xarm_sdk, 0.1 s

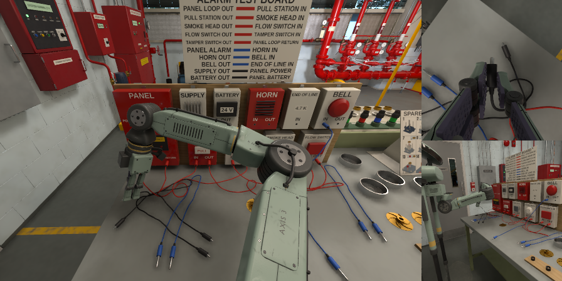R 539 347 153, -29 24 -93, 62 78 0, 13. Base. Camera 243 21 568, 82 20 -53, 24 -97 0
arm.set_servo_cartesian([538.8, 347.0, 153.4, 179.7, -22.2, 141.6])
arm.set_gripper_position(90)
base.move(0.0, 0.0, 0.0)

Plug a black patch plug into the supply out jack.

arm.set_servo_cartesian([562.5, 326.0, 177.4, 179.7, -22.2, 118.1])
arm.set_gripper_position(0)
base.move(0.2, 0.1, 0.0)
